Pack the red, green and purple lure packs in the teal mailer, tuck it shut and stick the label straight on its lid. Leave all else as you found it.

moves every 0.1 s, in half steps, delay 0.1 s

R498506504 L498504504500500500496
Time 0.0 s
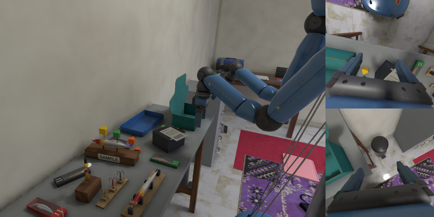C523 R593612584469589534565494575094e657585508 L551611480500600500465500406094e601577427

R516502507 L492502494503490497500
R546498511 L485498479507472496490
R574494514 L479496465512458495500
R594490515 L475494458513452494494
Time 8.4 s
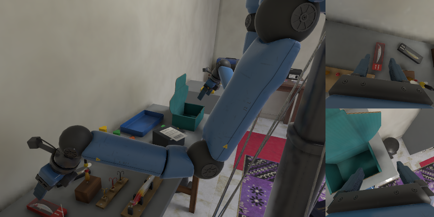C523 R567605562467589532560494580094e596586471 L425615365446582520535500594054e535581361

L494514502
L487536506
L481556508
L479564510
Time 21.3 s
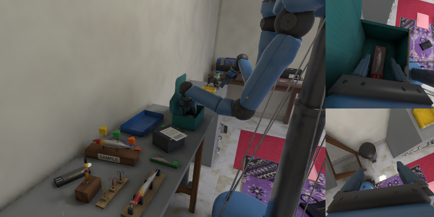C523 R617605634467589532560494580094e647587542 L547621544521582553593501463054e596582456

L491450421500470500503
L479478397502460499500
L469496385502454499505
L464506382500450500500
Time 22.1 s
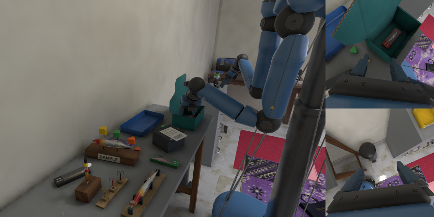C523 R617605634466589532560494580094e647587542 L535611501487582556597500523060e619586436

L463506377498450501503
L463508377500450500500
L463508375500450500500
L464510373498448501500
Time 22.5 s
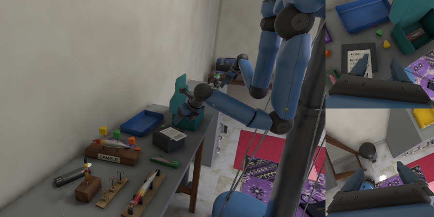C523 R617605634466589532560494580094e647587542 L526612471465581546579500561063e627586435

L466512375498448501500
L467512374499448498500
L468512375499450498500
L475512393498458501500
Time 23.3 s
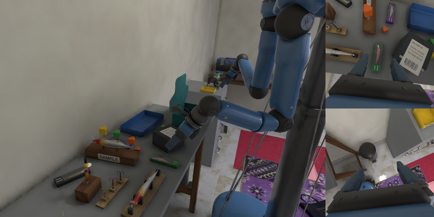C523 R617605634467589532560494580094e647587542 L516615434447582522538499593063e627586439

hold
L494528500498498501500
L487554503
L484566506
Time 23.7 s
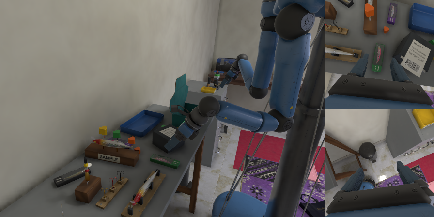C523 R617605634467589532560494580094e647587542 L514619434446582521537500593063e627586439

L484566506
L485560504499500498500
L487550503
L490540503
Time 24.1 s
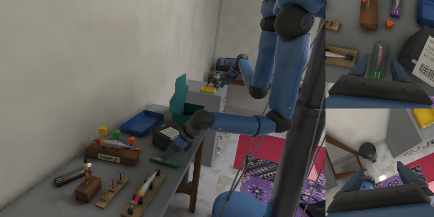C523 R617605634467589532560494580094e647587542 L510632436447582521537500593063e624586438

L494532502
L497518500
hold
hold
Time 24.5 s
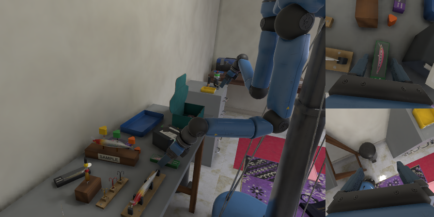C523 R617605634467589532560494580094e647587542 L508638437447582521537501593063e623586437

L504500499500500500474
hold
hold
hold
hold
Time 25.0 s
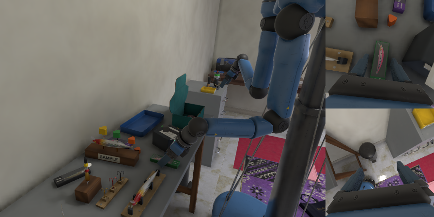C523 R617605634467589532560494580094e647587542 L509638437447582521537501593048e623586437

hold
hold
hold
L509472495
L518438493
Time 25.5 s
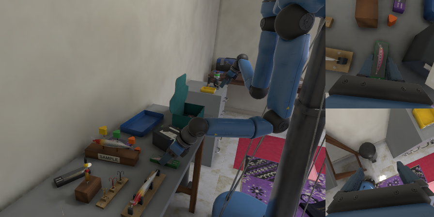C523 R617605634467589532560494580094e647587542 L509637437447582521537500593039e623586438

L529414488
L539406494
L546416530500502500500
L547436568500506500500
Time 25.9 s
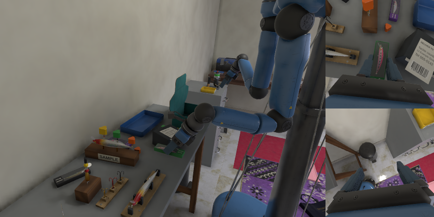C523 R617605634467589532560494580094e647587542 L515618436447582520537501593039e629586438

L544462599501520502500
L539484616500534500500
L537498623502546499500
L537504623502554499500
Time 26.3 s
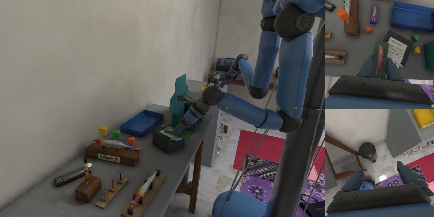C523 R617605634467589532560494580094e647587542 L524610459451582529553501585039e633585435

L537506623502558499500
L539506624502558499500
L540508626502558499500
L539506624501558502500
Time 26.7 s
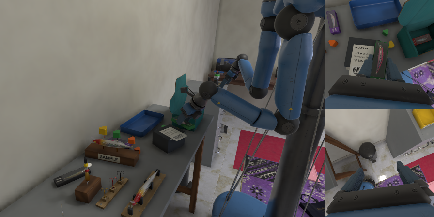C523 R617605634467589532560494580094e647587542 L531611485468583547583501555039e626586433

L540506623501556502500
L540506623502556499500
L540506620500558497500
L540504620502558499500
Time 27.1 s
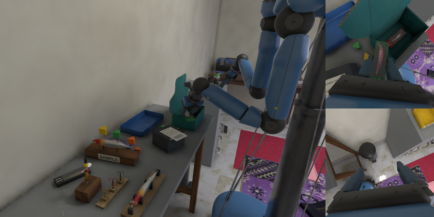C523 R617605634467589532560494580094e647587542 L539612512490583556599501516039e613586439

L540504620502556499500
L539504616502556499500
L535504598502548499500
L529502575500536500500
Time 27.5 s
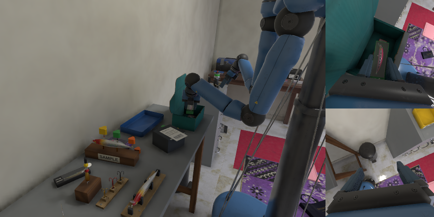C523 R617605634467589532560494580094e647587542 L547613537514582555597500475039e599583453

L518502543500522500500
L509500514
hold
hold
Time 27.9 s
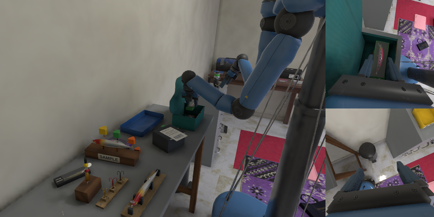C523 R617605634467589532560494580094e647587542 L549613545522583552593500462039e596582457

hold
hold
L494530505503500500500
L488560507
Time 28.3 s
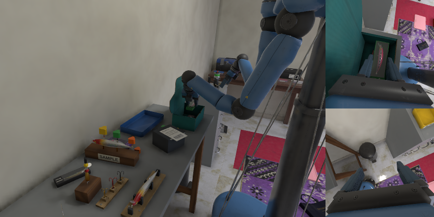C523 R617605634467589532560494580094e647586542 L549615545522582553593500462039e596582457

L491574505
L497574500501500502500
L502560499
L504540499500500500515
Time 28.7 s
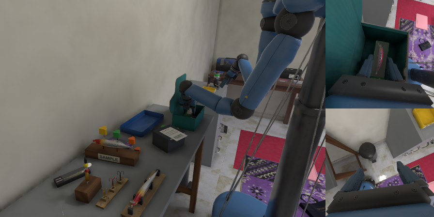C523 R617605634467589532560494580094e647587542 L547631546522582554593500462039e596582457

L504518499
hold
hold
hold
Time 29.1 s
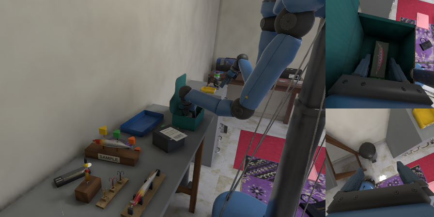C523 R617605634467589532560494580094e647587542 L547633546522582554593500462054e596582457

hold
L504468499
L504430499
L511406491501498502500
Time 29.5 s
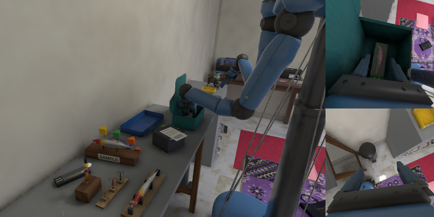C523 R617605634467589532560494580094e647587542 L547622545521582554593500463054e596582457

L512402474500494500503
L494436437500482500500
L472474401501470502500
L459496383503464500500
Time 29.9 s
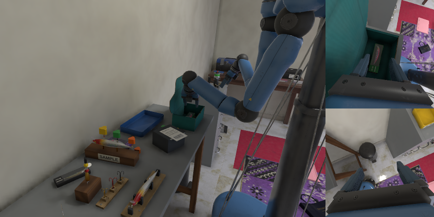C523 R617605634466589532560494580094e647587542 L545610533513581557597501475057e601584449

L452502381503460500500
L446504383503458500500
L437506388503456500503
L422506398503454500500
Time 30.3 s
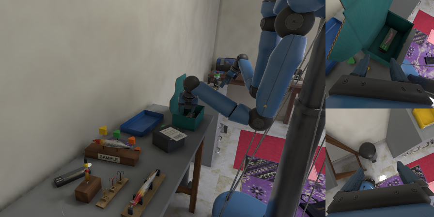C523 R617605634466589532560494580094e647587542 L531610505493579560599501510060e610586440

L409508407501454502500
L395508418503454503500
L386508429503452503503
L379508437503450503500
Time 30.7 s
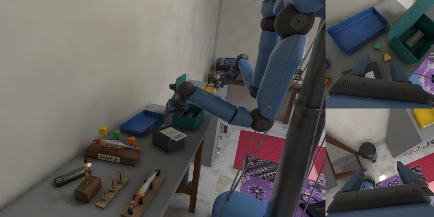C523 R617605634466589532560494580094e647587542 L511611490474578557592502540063e606586439

L379508440503450503500
L379510442504448502500
L379514442504448502500
L380514441503446503500
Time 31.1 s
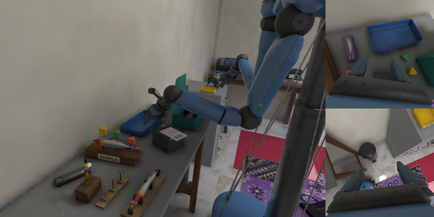C523 R617605634467589532560494580094e647587542 L481614476452576543567500574063e593583440

L386514439503444503503
L407512448501452502500
L431508461501464502500
L464504478501480502500
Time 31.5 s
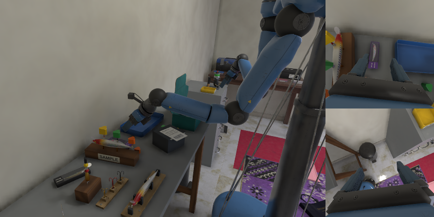C523 R617605634467589532560494580094e647587542 L463616467441575528542499591063e581579440

hold
hold
hold
hold
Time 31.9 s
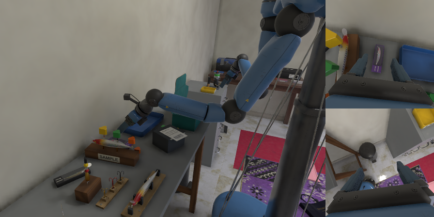C523 R617605634467589532560494580094e647587542 L461616466439575527540499592066e581579440

L502502499
hold
hold
hold
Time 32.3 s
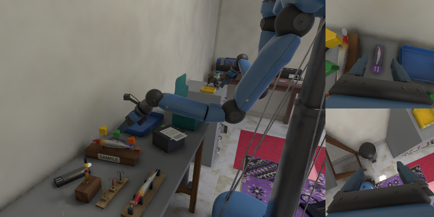C523 R617605634467589532560494580094e647587542 L461616466439575527540499592066e581579440

L495522504
L485548507499500498500
L482560510
L482560510
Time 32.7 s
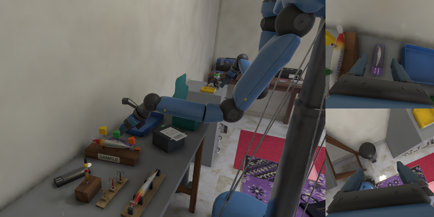C523 R617605634467589532560494580094e647587542 L458625468440576526540500592066e577577441

L485554507
L488542505
L493534504
L495526504
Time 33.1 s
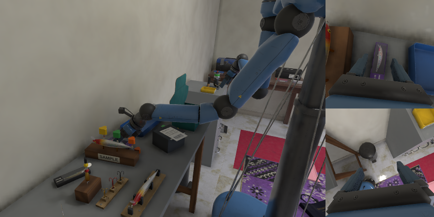C523 R617605634467589532560494580094e647587542 L454636470440576526540500592066e572574442

L500514503
L503502500
hold
L506498498500500500472
hold
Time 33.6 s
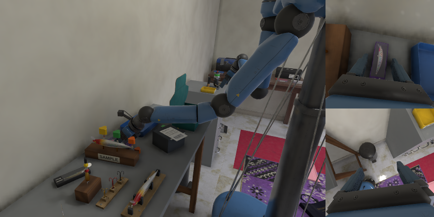C523 R617605634467589532560494580094e647587542 L453637470440576526540500592066e570573443

hold
hold
hold
hold
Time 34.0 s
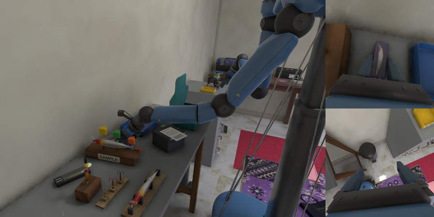C523 R617605634467589532560494580094e647587542 L453637470440576526540500592039e570573443

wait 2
L504468499
L506436500
L511410504500504500500
L526400507500510500500
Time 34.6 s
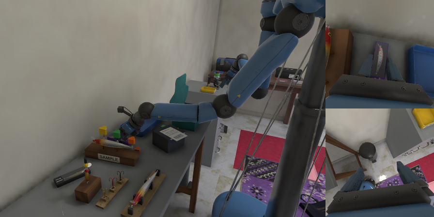C523 R617605634467589532560494580094e647587542 L454628470440576526540500592039e573575442

L567422514499524498500
L606452524497538497500
L622472528499544498500
L627478530499544498500
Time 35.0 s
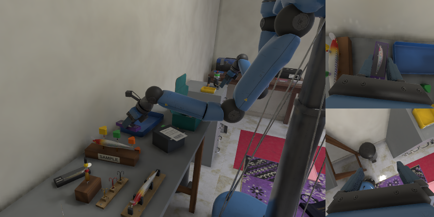C523 R617605634467589532560494580094e647587542 L474612475449577539562501579039e586581440

L629486530499544498500
L629490530500546500500
L631494531500546500500
L630498534499544498500
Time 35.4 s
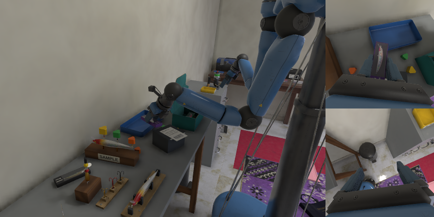C523 R617605634467589532560494580094e647587542 L498609480462577551581501558039e603585438

L630500543499546498500
L625502552500546497500
L610502572502546499500
L593502592502546499500
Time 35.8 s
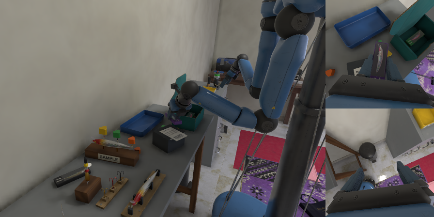C523 R617605634467589532560494580094e647587542 L524608491482578560596501528039e615586437

L574504607502544499500
L561506613502542499500
L553508620502540499500
L549508621502540499500
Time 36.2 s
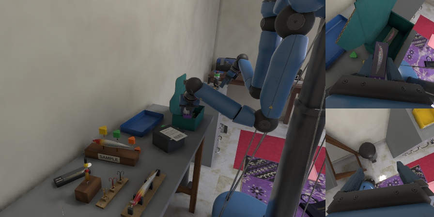C523 R617605634467589532560494580094e647587542 L539609514502578563600501496039e609586441

L548508619502538499500
L545508616502536499500
L537508597502530499500
L529506572502522499500
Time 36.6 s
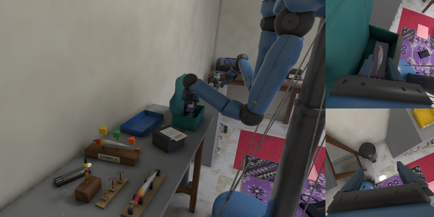C523 R617605634467589532560494580094e647587542 L548611539519578560595500469039e599583453

L516504538
L507502512501504502500
hold
hold
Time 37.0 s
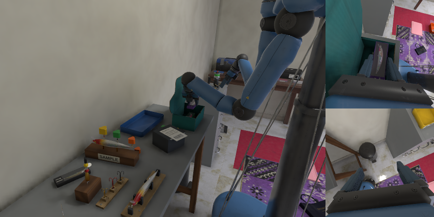C523 R617605634467589532560494580094e647587542 L551611547524577559593500462039e597582456

L494524502
L488550505502500499500
L490562503
L496562501
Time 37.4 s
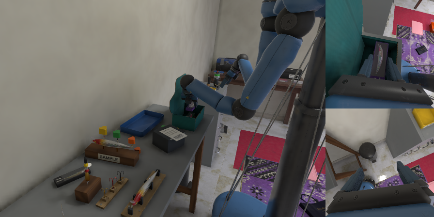C523 R617605634467589532560494580094e647587542 L549618547525577559593500462039e596582456

L500550500
L503534497500498500515
L503516497
L504506499
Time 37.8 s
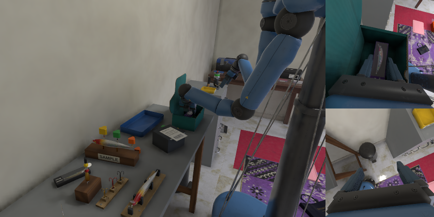C523 R617605634467589532560494580094e647587542 L548628547525577559593499463039e596582456

hold
hold
hold
hold
hold
